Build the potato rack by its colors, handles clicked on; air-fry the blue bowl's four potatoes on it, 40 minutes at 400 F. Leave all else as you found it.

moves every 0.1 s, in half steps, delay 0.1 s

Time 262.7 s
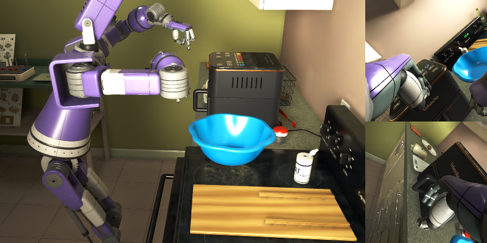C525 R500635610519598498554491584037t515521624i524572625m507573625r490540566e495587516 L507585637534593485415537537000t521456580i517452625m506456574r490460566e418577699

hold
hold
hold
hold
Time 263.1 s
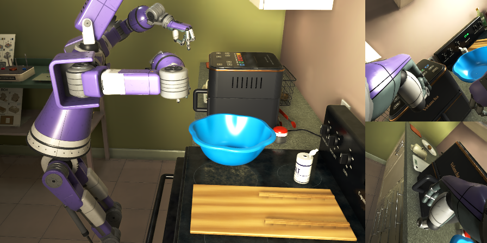C525 R500635610519598498554491584037t515521624i524572625m507573625r490540566e495587516 L507585637534593485415537537000t521456580i517452625m506456574r490460566e418577699

hold
hold
hold
hold
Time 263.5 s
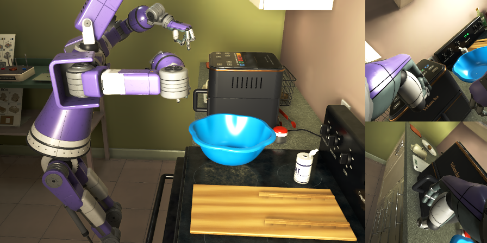C525 R500635610519598498554491584037t515521624i524572625m507573625r490540566e495587516 L507585637534593485415537537000t521456580i517452625m506456574r490460566e418577699

hold
hold
hold
hold
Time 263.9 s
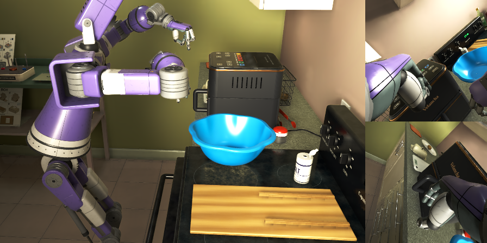C525 R500635610519598498554491584037t515521624i524572625m507573625r490540566e495587516 L507585637534593485415537537000t521456580i517452625m506456574r490460566e418577699

hold
hold
hold
hold
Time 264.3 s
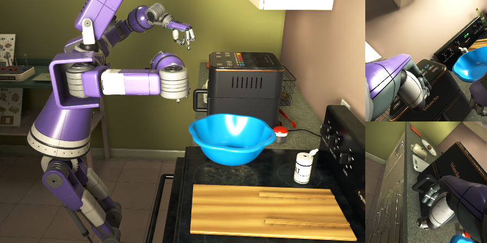C525 R500635610519598498554491584037t515521624i524572625m507573625r490540566e495587516 L507585637534593485415537537000t521456580i517452625m506456574r490460566e418577699

hold
hold
hold
hold
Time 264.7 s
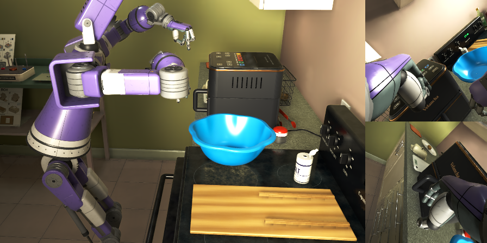C525 R500635610519598498554491584037t515521624i524572625m507573625r490540566e495587516 L507585637534593485415537537000t521456580i517452625m506456574r490460566e418577699

hold
hold
hold
hold
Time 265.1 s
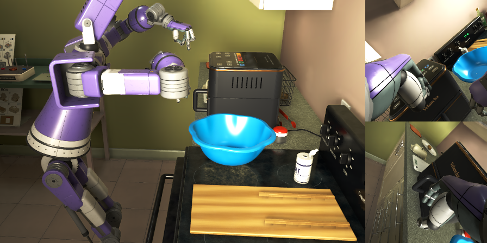C525 R500635610519598498554491584037t515521624i524572625m507573625r490540566e495587516 L507585637534593485415537537000t521456580i517452625m506456574r490460566e418577699

hold
hold
hold
hold
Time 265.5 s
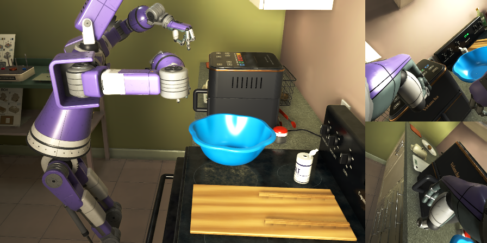C525 R500635610519598498554491584037t515521624i524572625m507573625r490540566e495587516 L507585637534593485415537537000t521456580i517452625m506456574r490460566e418577699

hold
hold
hold
hold
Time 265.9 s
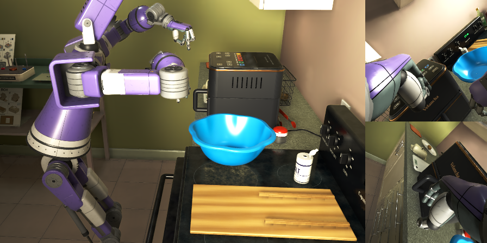C525 R500635610519598498554491584037t515521624i524572625m507573625r490540566e495587516 L507585637534593485415537537000t521456580i517452625m506456574r490460566e418577699

hold
hold
hold
hold
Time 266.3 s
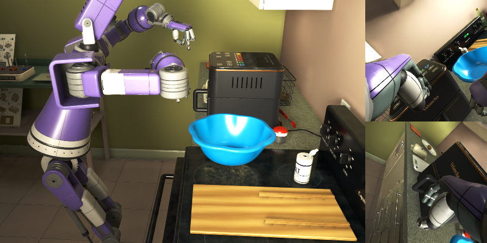C525 R500635610519598498554491584037t515521624i524572625m507573625r490540566e495587516 L507585637534593485415537537000t521456580i517452625m506456574r490460566e418577699

hold
hold
hold
hold
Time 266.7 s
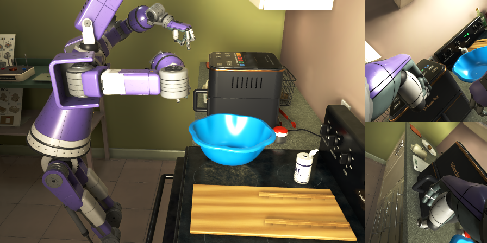C525 R500635610519598498554491584037t515521624i524572625m507573625r490540566e495587516 L507585637534593485415537537000t521456580i517452625m506456574r490460566e418577699

hold
hold
hold
hold
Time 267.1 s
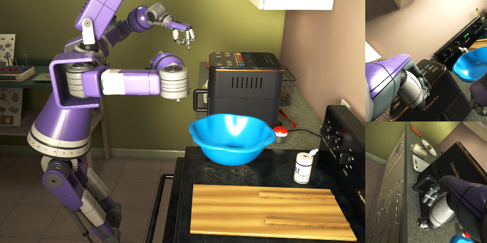C525 R500635610519598498554491584037t515521624i524572625m507573625r490540566e495587516 L507585637534593485415537537000t521456580i517452625m506456574r490460566e418577699

hold
hold
hold
hold
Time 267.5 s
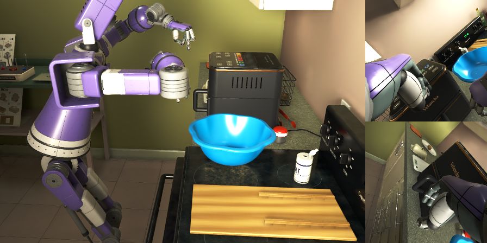C525 R500635610519598498554491584037t515521624i524572625m507573625r490540566e495587516 L507585637534593485415537537000t521456580i517452625m506456574r490460566e418577699

hold
hold
hold
hold
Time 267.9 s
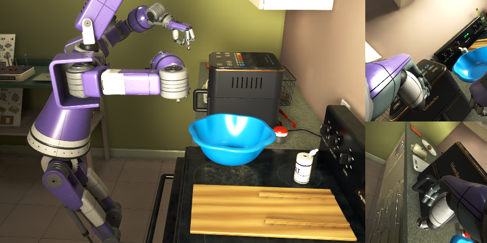C525 R500635610519598498554491584037t515521624i524572625m507573625r490540566e495587516 L507585637534593485415537537000t521456580i517452625m506456574r490460566e418577699

hold
hold
hold
hold
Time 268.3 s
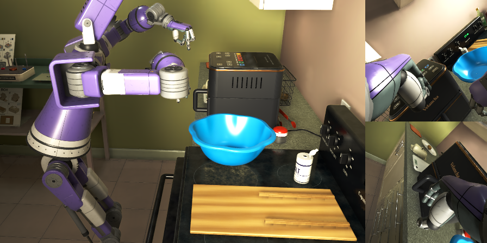C525 R500635610519598498554491584037t515521624i524572625m507573625r490540566e495587516 L507585637534593485415537537000t521456580i517452625m506456574r490460566e418577699

hold
hold
hold
hold
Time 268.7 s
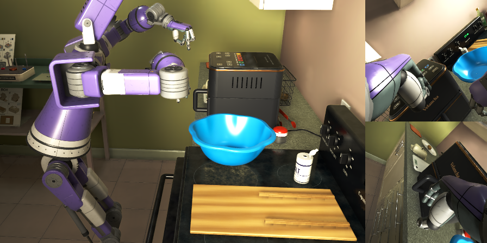C525 R500635610519598498554491584037t515521624i524572625m507573625r490540566e495587516 L507585637534593485415537537000t521456580i517452625m506456574r490460566e418577699

hold
hold
hold
hold
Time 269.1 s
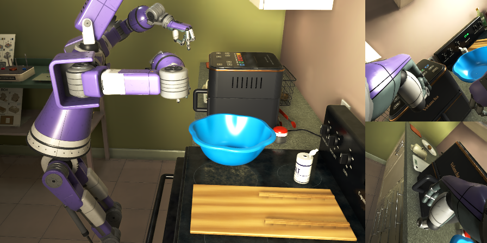C525 R500635610519598498554491584037t515521624i524572625m507573625r490540566e495587516 L507585637534593485415537537000t521456580i517452625m506456574r490460566e418577699

hold
hold
hold
hold
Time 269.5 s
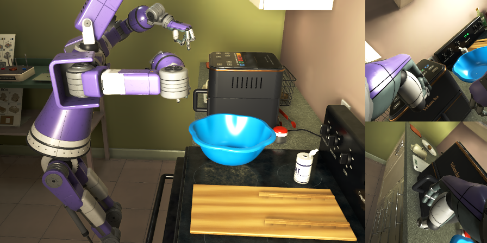C525 R500635610519598498554491584037t515521624i524572625m507573625r490540566e495587516 L507585637534593485415537537000t521456580i517452625m506456574r490460566e418577699

hold
hold
hold
hold
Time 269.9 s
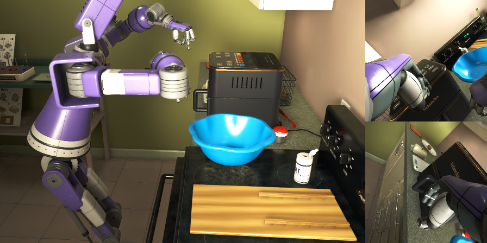C525 R500635610519598498554491584037t515521624i524572625m507573625r490540566e495587516 L507585637534593485415537537000t521456580i517452625m506456574r490460566e418577699

hold
hold
hold
hold
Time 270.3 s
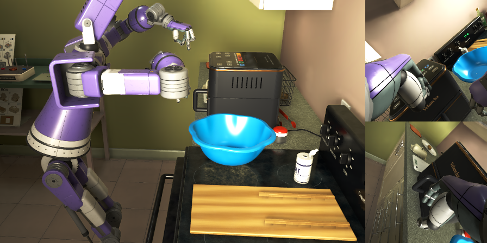C525 R500635610519598498554491584037t515521624i524572625m507573625r490540566e495587516 L507585637534593485415537537000t521456580i517452625m506456574r490460566e418577699

hold
hold
hold
hold
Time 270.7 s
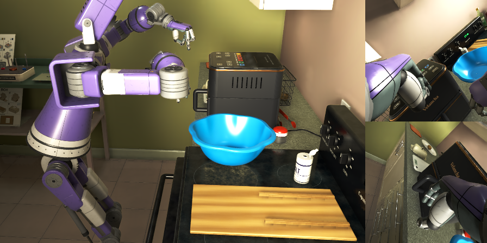C525 R500635610519598498554491584037t515521624i524572625m507573625r490540566e495587516 L507585637534593485415537537000t521456580i517452625m506456574r490460566e418577699

hold
hold
hold
hold
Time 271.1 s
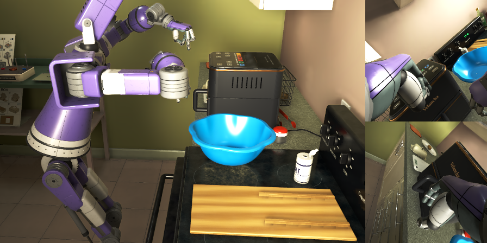C525 R500635610519598498554491584037t515521624i524572625m507573625r490540566e495587516 L507585637534593485415537537000t521456580i517452625m506456574r490460566e418577699

hold
hold
hold
hold
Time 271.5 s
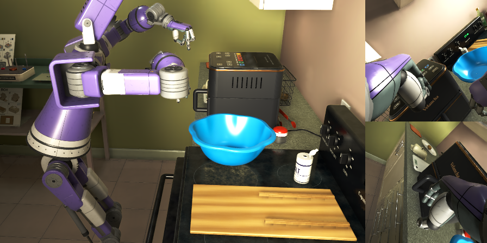C525 R500635610519598498554491584037t515521624i524572625m507573625r490540566e495587516 L507585637534593485415537537000t521456580i517452625m506456574r490460566e418577699

hold
hold
hold
hold
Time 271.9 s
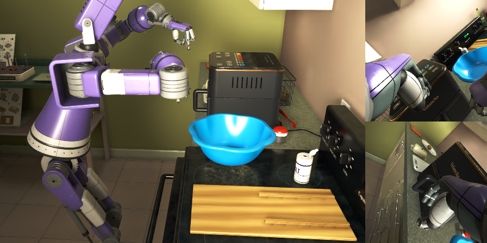C525 R500635610519598498554491584037t515521624i524572625m507573625r490540566e495587516 L507585637534593485415537537000t521456580i517452625m506456574r490460566e418577699

hold
hold
hold
hold
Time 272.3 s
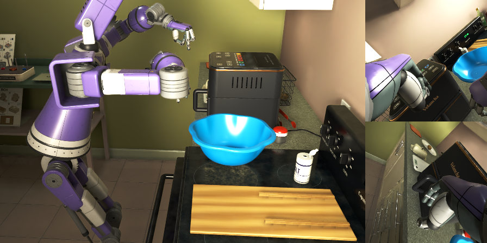C525 R500635610519598498554491584037t515521624i524572625m507573625r490540566e495587516 L507585637534593485415537537000t521456580i517452625m506456574r490460566e418577699

hold
hold
hold
hold
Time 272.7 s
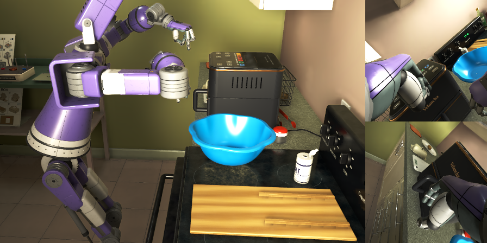C525 R500635610519598498554491584037t515521624i524572625m507573625r490540566e495587516 L507585637534593485415537537000t521456580i517452625m506456574r490460566e418577699

hold
hold
hold
hold
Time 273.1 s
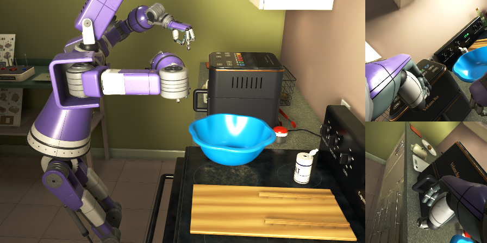C525 R500635610519598498554491584037t515521624i524572625m507573625r490540566e495587516 L507585637534593485415537537000t521456580i517452625m506456574r490460566e418577699

hold
hold
hold
hold
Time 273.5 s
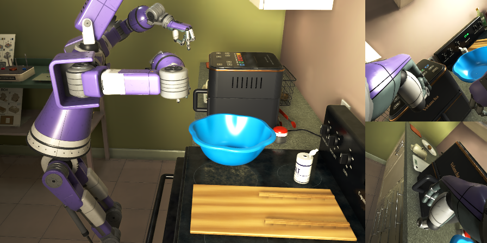C525 R500635610519598498554491584037t515521624i524572625m507573625r490540566e495587516 L507585637534593485415537537000t521456580i517452625m506456574r490460566e418577699

hold
hold
hold
hold
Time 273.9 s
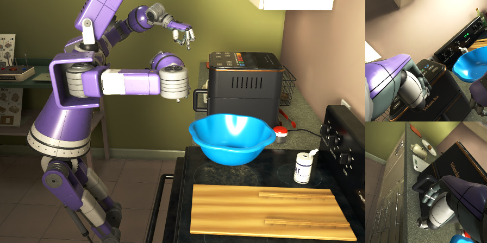C525 R500635610519598498554491584037t515521624i524572625m507573625r490540566e495587516 L507585637534593485415537537000t521456580i517452625m506456574r490460566e418577699

hold
hold
hold
hold
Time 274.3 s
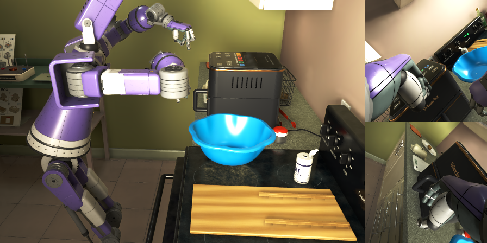C525 R500635610519598498554491584037t515521624i524572625m507573625r490540566e495587516 L507585637534593485415537537000t521456580i517452625m506456574r490460566e418577699

hold
hold
hold
hold
